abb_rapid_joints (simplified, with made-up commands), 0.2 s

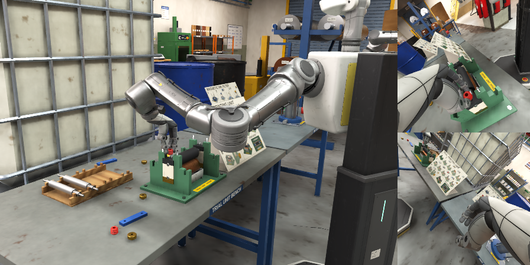R joints 80 123 -73 127 136 -58 -40, 407 -448 351, 0 0 -100, 57 82 0, 34, tips 14 26 134, 25 76 136, 7 76 136, -11 76 131. L joints -38 62 52 106 112 -99 -63, 233 636 164, -9 -5 -99, -53 85 1, 6, tips 16 -36 134, 26 -65 136, 6 -52 130, -11 -47 60. Torso joints 719. Base. Camera -851 1033 539, 87 -41 -26, -42 -91 2
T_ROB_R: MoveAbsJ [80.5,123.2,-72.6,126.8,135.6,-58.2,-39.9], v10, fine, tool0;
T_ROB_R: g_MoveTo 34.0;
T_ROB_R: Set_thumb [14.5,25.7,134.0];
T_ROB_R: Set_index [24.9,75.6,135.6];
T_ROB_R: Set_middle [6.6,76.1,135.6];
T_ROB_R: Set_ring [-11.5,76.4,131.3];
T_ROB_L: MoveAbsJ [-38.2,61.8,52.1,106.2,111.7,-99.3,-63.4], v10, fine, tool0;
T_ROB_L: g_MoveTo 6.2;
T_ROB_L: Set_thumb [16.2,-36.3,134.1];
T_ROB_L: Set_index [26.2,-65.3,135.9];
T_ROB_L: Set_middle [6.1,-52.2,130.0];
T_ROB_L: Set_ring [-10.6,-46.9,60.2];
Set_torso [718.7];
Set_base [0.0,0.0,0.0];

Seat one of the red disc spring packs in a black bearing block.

T_ROB_R: MoveAbsJ [80.5,123.2,-72.6,126.8,135.6,-58.3,-39.9], v10, fine, tool0;
T_ROB_R: g_MoveTo 33.9;
T_ROB_R: Set_thumb [14.8,25.8,134.0];
T_ROB_R: Set_middle [6.6,75.6,135.6];
T_ROB_L: MoveAbsJ [-38.5,63.1,51.2,105.4,112.5,-99.1,-63.1], v30, fine, tool0;
T_ROB_L: g_MoveTo 0.2;
T_ROB_L: Set_thumb [17.2,-50.3,130.2];
T_ROB_L: Set_index [23.9,-52.5,131.9];
T_ROB_L: Set_middle [6.1,-49.2,129.0];
Set_base [0.0,-0.1,0.0];
